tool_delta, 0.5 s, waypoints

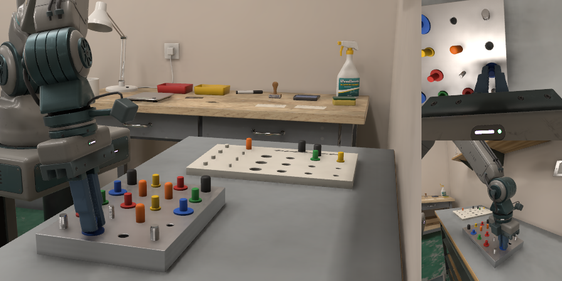R -162 268 704, 17 98 -6, -31 -1 -95, 10. Camera 315, 0 22 98, 100 0 0

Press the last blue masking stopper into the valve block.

R500500498501500501521
